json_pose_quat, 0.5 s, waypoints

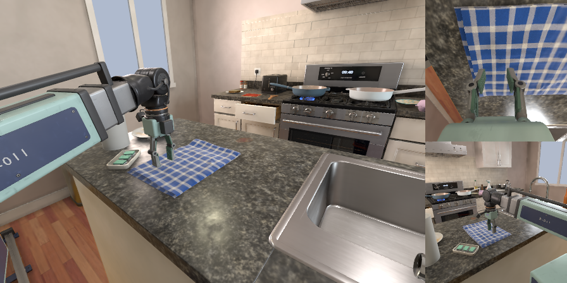R 524 202 965, 0 0 -100, 99 17 0, 43. Base. Camera 283 -311 1232, 61 70 -37, 75 -66 -3
{"arm": {"position": [0.524, 0.202, 0.965], "rotation": [0.002, 0.644, 0.765, 0.001], "gripper": 0.043}, "base": [0.000, 0.000, 0.000]}

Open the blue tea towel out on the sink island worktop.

{"arm": {"position": [0.477, 0.193, 0.969], "rotation": [0.001, 0.645, 0.764, 0.000]}}
